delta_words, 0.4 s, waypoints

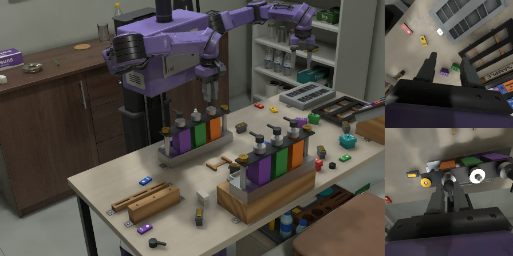R 33 723 1585, 0 100 0, -79 0 -61, 22. L 414 725 1866, 0 100 0, 98 0 -18, 50. Base. Camera 926, -2 47 88, 100 5 0

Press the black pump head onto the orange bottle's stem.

R left 1 down 4 away 1 close 22 L right 0 B500500500
